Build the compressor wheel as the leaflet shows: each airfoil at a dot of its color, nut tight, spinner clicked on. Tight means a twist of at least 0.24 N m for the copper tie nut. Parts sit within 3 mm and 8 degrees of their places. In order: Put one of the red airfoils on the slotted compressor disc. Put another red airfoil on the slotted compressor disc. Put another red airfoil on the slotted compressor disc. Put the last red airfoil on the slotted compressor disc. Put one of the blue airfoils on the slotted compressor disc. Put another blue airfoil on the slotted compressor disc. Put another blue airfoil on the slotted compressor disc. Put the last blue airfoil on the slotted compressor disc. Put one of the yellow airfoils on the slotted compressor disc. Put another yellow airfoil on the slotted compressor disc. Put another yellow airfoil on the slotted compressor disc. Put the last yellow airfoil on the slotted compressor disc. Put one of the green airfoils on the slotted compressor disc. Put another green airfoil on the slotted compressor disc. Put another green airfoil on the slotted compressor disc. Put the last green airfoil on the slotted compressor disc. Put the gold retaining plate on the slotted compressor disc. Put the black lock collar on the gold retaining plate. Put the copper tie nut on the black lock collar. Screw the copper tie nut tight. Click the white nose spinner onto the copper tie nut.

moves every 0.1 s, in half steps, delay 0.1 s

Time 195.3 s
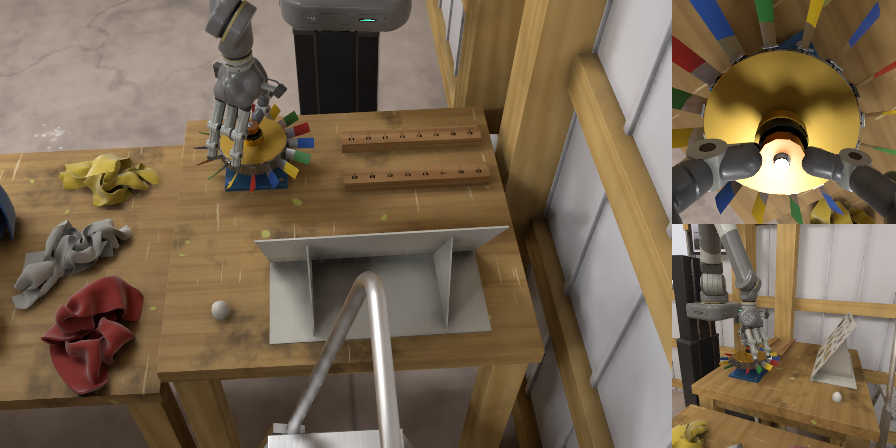C550 R451769541501600499424500435027t500472657i530598675m500523659r470598675e464616592

R500502504500608500500
R500502504500610498500
R502502502500610500500
R502502502500610500500
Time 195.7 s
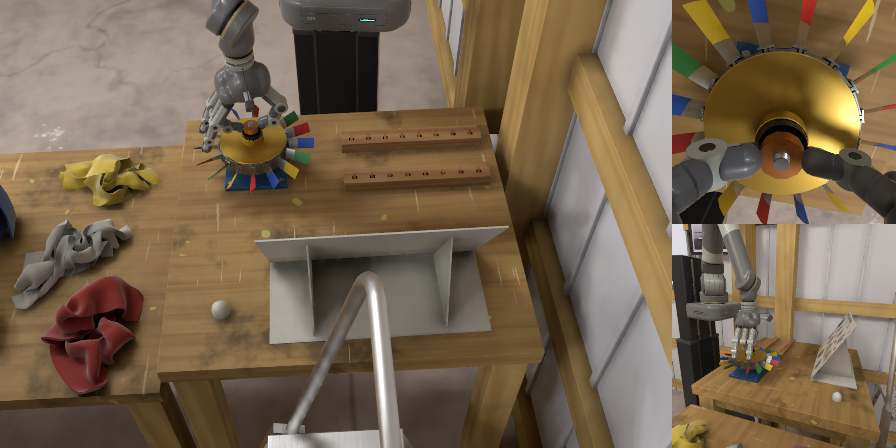C550 R451770541500600498401500512027t500472657i530598675m500523659r470598675e469616590

R502500502500608500500
R504502500500608500500
R504502500500610500500
R504502500500610502500
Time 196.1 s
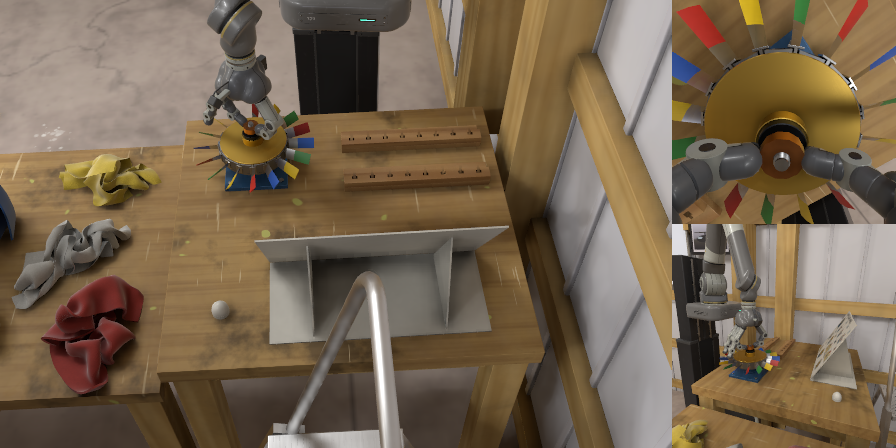C550 R451770541499600499435501576027t500472657i530598675m500523659r470598675e476615586

R502502498500608502500e523502486
R502500498500608500500
R502500498500608500500
R502502496500604500500
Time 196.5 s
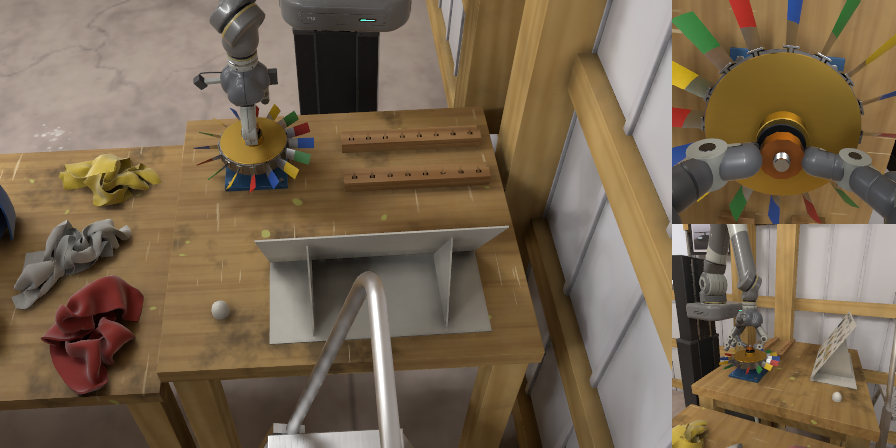C550 R452769541498600500513500599027t500472657i530598675m500523659r470598675e481616583

R502502498500570500500
R500500498500526500500
hold
hold
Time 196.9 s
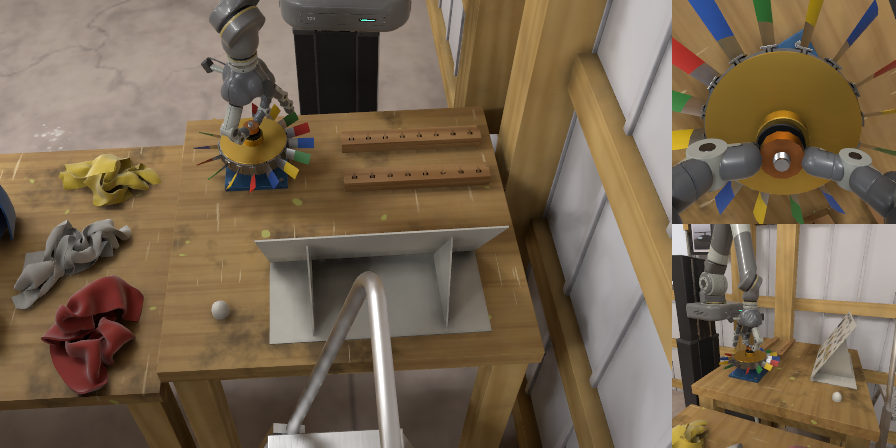C550 R452770541499600501553500585027t500472657i530598675m500523659r470598675e484616582

Rt500503499m500494498
Rt500501500m500499500
R500502498500500502500t500499500m500501500
R500502500t500497500m500502500
Rt500496500m500503500
Rt500496500m500503500
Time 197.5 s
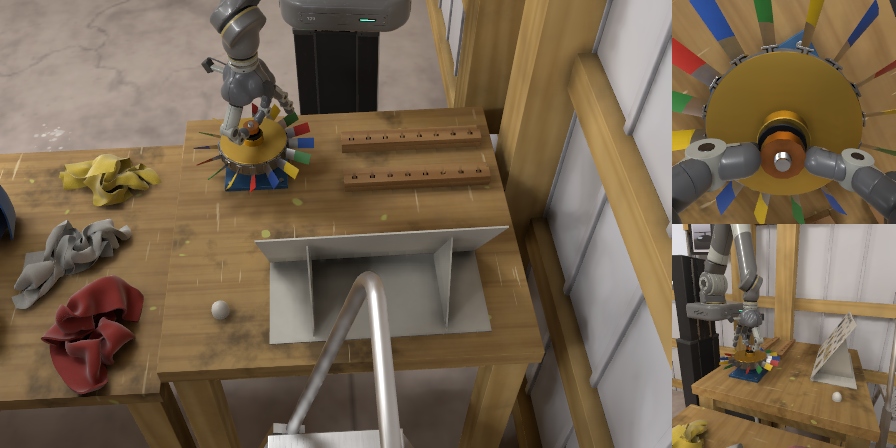C550 R452770541498600500553501585032t500470657i530598675m500526660r470598675e484616581

hold
Rt500499500i500512493m500503500r500512493
Ri500519488r500519488
Rt500501501i500520487r500519487
R500500500500482500500i500513490r500513491
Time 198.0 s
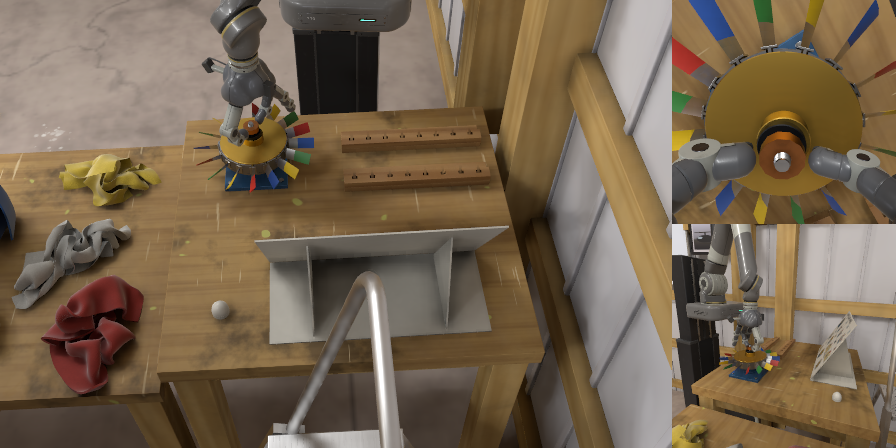C550 R452770541498600500553501585038t500467657i530611668m500529660r470612668e484616581

R498500500500440498500i500509492r500509492
R498498502500404498500i500506495r500506495
R496498502500392498500i500505496r500504496
R498498500500392500500r500503498e466498517
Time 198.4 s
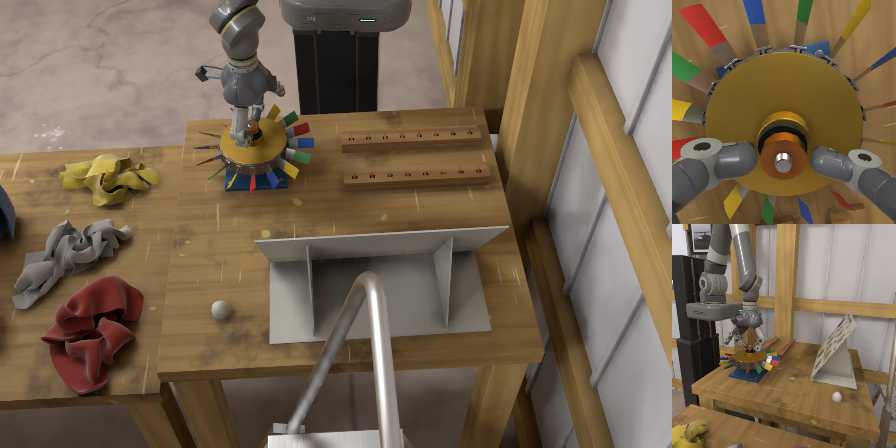C550 R451770541499600500502500600037t500468658i530624658m500529660r470623659e479616584

R498500500500392500500
R498500500500392498500
R500498500502392498500
R498498500502392500500
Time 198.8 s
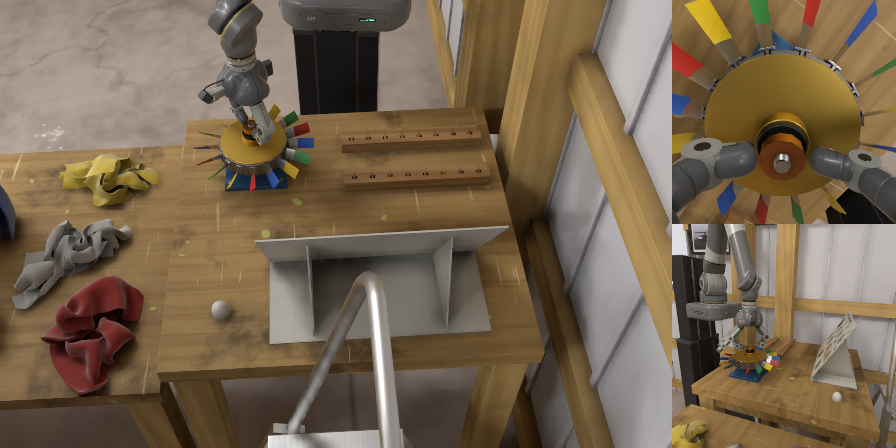C550 R451769541500600499427500568037t500468658i530625657m500529660r470625657e473615587

R498500500500394500500
R500500500500392498500
R500500500502392498500
R500500498500392500500e473504514
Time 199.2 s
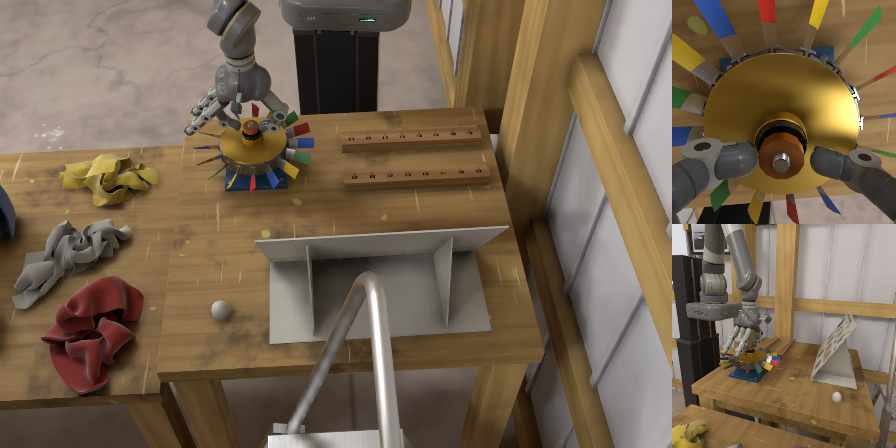C550 R451769541500600500400500491037t500468658i530625657m500529660r470625657e468616589

R500500498500392500500
R500500500500394500500
R502500500500394500500
R502500500500392500500
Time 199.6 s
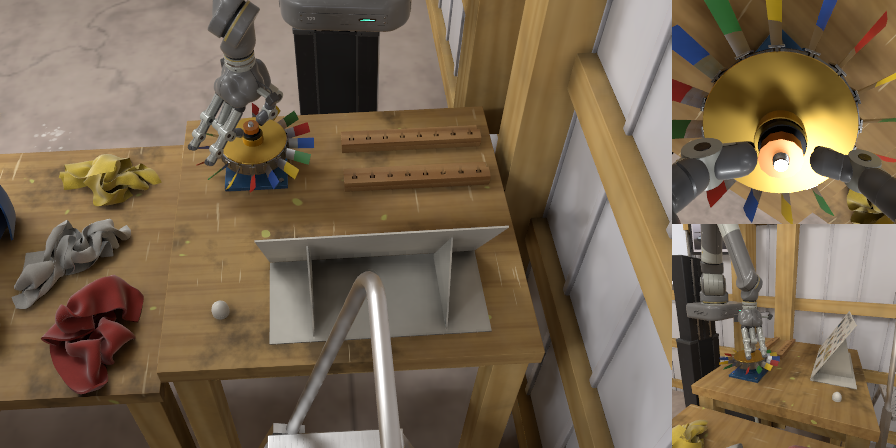C550 R451769541500600500449499414037t500468658i530625657m500529660r470625657e463617592

R500500500500392500500e466508517
R500500500500392500500
R500500500502392500500
R502500500502394500500
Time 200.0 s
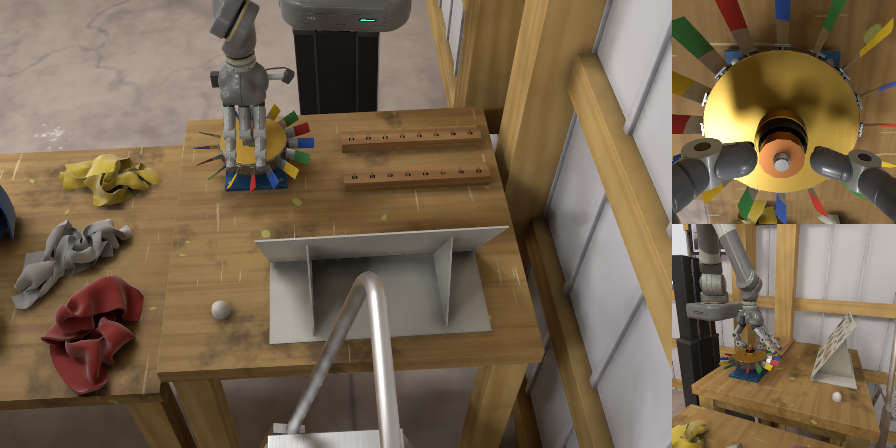C550 R451769541500600500521500402037t500468658i530625657m500529660r470625657e456618596

R502500500500392500500
R500500502500392498500
R500500502500392500500e462514519
R500500500500392500500
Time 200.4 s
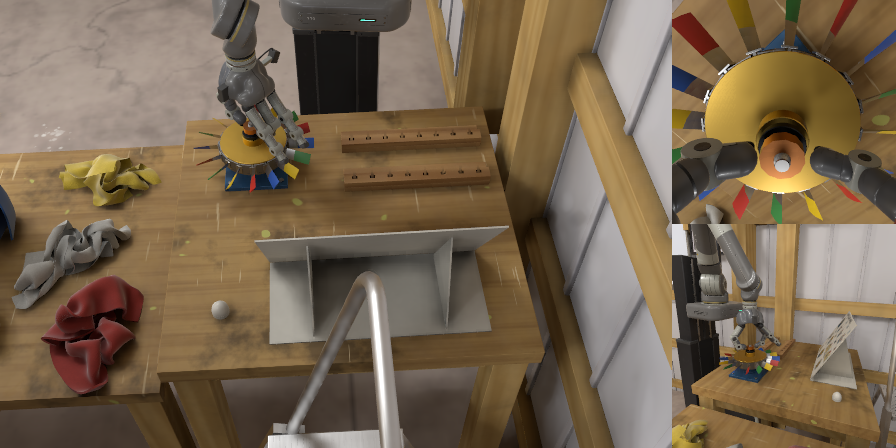C550 R451769541500600500587500450037t500468658i530625657m500529660r470625657e449621600

R500500500500392500500
R500500502500394500500
R500500502500396500500
R500500500500398500500
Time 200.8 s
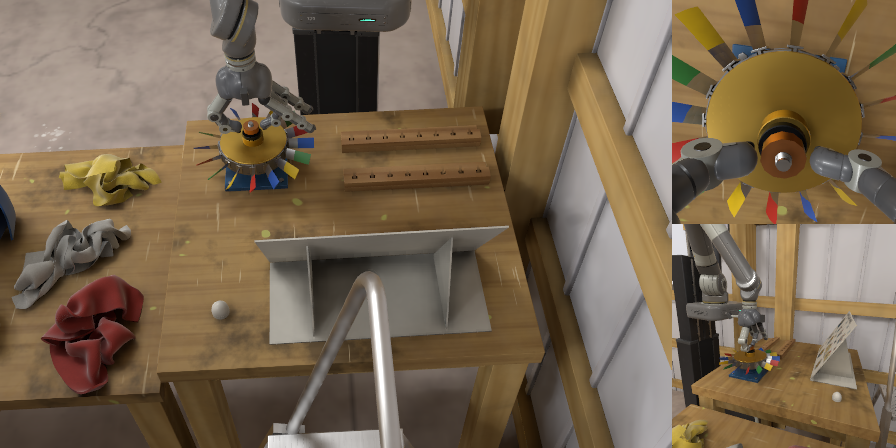C550 R451769541500600500595500531037t500468658i530625657m500529660r470625657e442624604

R500502500500398500500e464522517
R498500502500398500500
R498500502500400500500
R500500500500406500500t500504500m500497500e454532520
